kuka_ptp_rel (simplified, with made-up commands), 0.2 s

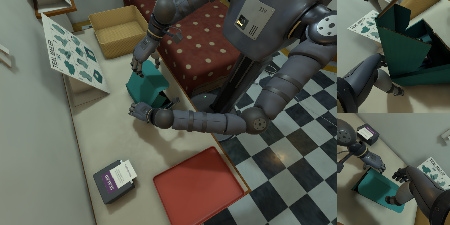R joints 55 21 -44 111 34 -111 50, 531 -90 1038, -10 -1 -100, 99 3 -10, 60, tips 15 9 125, 21 84 125, 4 84 125, -13 85 122, -27 87 109. L joints 52 17 -59 63 83 -50 -46, 620 -8 852, 6 -20 -98, -33 92 -21, 90, tips 14 6 124, 21 -99 125, 4 -99 125, -12 -100 122, -28 -99 105. Torso joints 730. Camera 714 338 1513, -27 -39 -88, -85 52 3

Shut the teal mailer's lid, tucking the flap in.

R: PTP_REL {A1 4.69, A2 -0.20, A3 -3.29, A4 -9.48, A5 9.34, A6 0.69, A7 0.23}
R: GRIP(61.4)
R: SET_thumb({thumb_x -0.2, thumb_y -1.6, thumb_z 0.0})
R: SET_little({little_x 0.0, little_y 1.2, little_z 0.0})
L: PTP_REL {A1 0.03, A2 0.08, A3 0.02, A4 0.12, A5 0.02, A6 -0.06, A7 0.07}
L: GRIP(89.7)
